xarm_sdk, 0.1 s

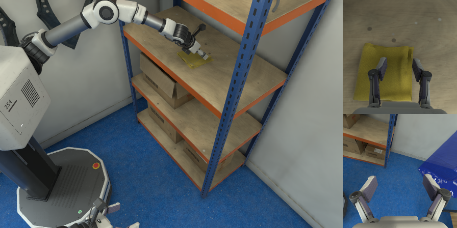R 598 -322 934, 63 57 -52, 76 -57 30, 96. L 794 490 993, 50 43 -75, 65 -76 0, 57. Camera 761 -546 1763, -7 63 -78, 99 12 1
right.set_servo_cartesian([598.3, -321.7, 933.6, 150.0, -52.9, 77.8])
right.set_gripper_position(850)
left.set_servo_cartesian([794.1, 489.5, 992.9, -180.0, -41.0, 40.7])
left.set_gripper_position(506)

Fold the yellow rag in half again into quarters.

right.set_servo_cartesian([598.3, -321.8, 933.5, 149.9, -52.9, 77.9])
left.set_servo_cartesian([782.6, 498.6, 1017.2, -179.8, -41.7, 43.5])
left.set_gripper_position(762)
